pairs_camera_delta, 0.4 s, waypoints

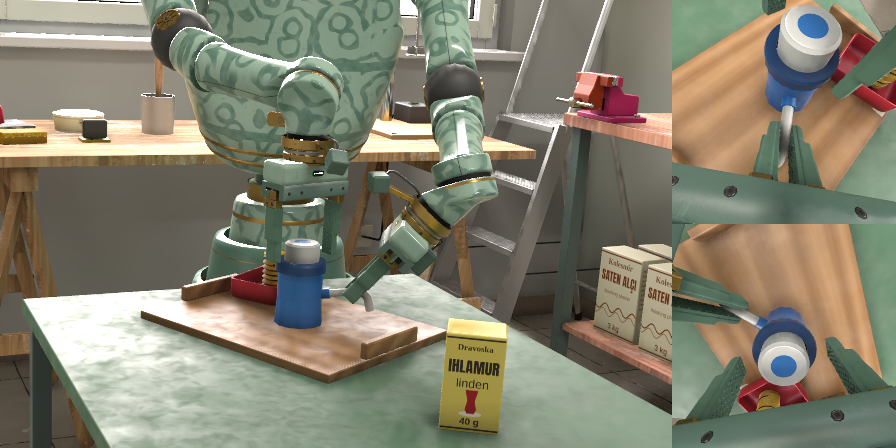R -45 33 1462, -6 97 22, -75 10 -65, 85. L 25 90 1467, -69 70 21, 10 -20 97, 10. Base. Camera 466, 6 -97 -22

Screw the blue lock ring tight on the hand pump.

R: position x=-1 y=+23 z=+4 | L: position x=+0 y=+0 z=+0 rotation rx=-0.1 ry=+0.0 rz=+0.0 grip=-10 | base forward=+0 left=+0 turn_left=+0.0
